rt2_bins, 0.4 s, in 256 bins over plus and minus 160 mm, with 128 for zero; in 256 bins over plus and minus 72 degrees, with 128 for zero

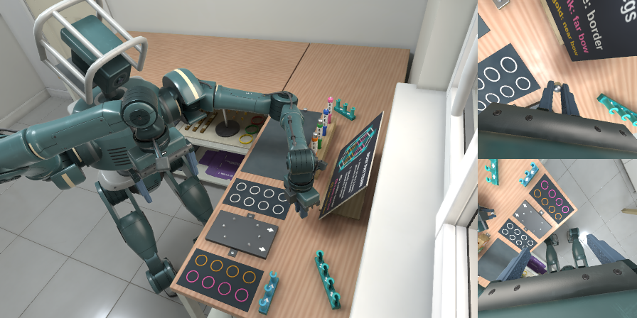R 416 -17 1100, 0 0 -100, 0 -100 0, 110. L 515 285 821, 0 1 -100, 99 -17 0, 15. Base. Camera 955 -133 1638, -63 35 -69, 59 80 -13

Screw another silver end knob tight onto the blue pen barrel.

0 128 128 128 128 128 128 0 97 160 187 128 128 155 255 128 128 128
